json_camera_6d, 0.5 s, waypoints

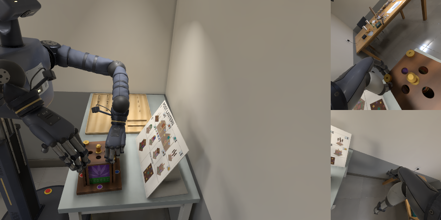R -254 114 548, -11 86 50, 96 23 -18, 96, tips 15 -12 123, 21 106 124, 4 106 125, -13 107 122, -28 104 102. L -224 195 908, -11 86 50, 2 -50 86, 28, tips 15 -25 124, 24 -68 125, 6 -69 125, -10 -41 59, -22 -40 54. Base. Camera 817, 11 -86 -50
{"right": {"position": [-0.254, 0.114, 0.548], "rotation": [0.267, -0.461, 0.846, 0.957, 0.226, -0.179], "gripper": 0.096, "thumb": [0.015, -0.012, 0.123], "index": [0.021, 0.106, 0.124], "middle": [0.004, 0.106, 0.125], "ring": [-0.013, 0.107, 0.122], "little": [-0.028, 0.104, 0.102]}, "left": {"position": [-0.224, 0.195, 0.908], "rotation": [-0.994, -0.106, -0.034, 0.025, -0.504, 0.863], "gripper": 0.028, "thumb": [0.015, -0.025, 0.124], "index": [0.024, -0.068, 0.125], "middle": [0.006, -0.069, 0.125], "ring": [-0.010, -0.041, 0.059], "little": [-0.022, -0.040, 0.054]}, "base": [0.000, 0.000, 0.000]}

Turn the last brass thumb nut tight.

{"right": {"position": [-0.254, 0.114, 0.549], "rotation": [0.267, -0.461, 0.846, 0.958, 0.226, -0.179], "gripper": 0.096, "thumb": [0.015, -0.012, 0.123], "index": [0.021, 0.106, 0.124], "middle": [0.004, 0.106, 0.125], "ring": [-0.013, 0.107, 0.122], "little": [-0.028, 0.104, 0.102]}, "left": {"position": [-0.224, 0.196, 0.908], "rotation": [-0.650, 0.314, -0.692, -0.751, -0.405, 0.521], "gripper": 0.030, "thumb": [0.015, -0.025, 0.124], "index": [0.024, -0.069, 0.125], "middle": [0.007, -0.070, 0.125], "ring": [-0.010, -0.041, 0.065], "little": [-0.022, -0.040, 0.058]}, "base": [0.000, 0.000, 0.000]}
